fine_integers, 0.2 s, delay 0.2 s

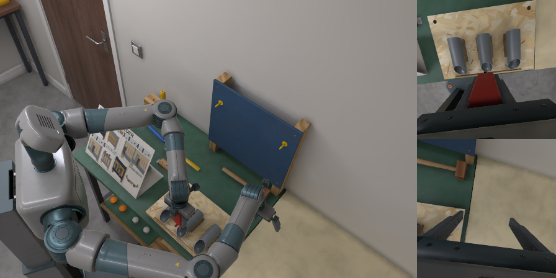R 795 -254 1079, 34 -1 -94, 49 -85 19, 128. L 474 -118 1001, 0 1 -100, 51 -86 -1, 42. Base. Camera 287 -787 2423, 25 58 -78, 94 -33 6
79520,-25448,107928,28845,8099,5034,12800,47387,-11806,100081,-30186,-8302,-46,4186,0,0,0

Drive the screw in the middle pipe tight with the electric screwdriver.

79513,-25402,107944,28842,8099,5032,12800,47492,-11893,99110,-30239,-8315,-91,3205,0,2,0
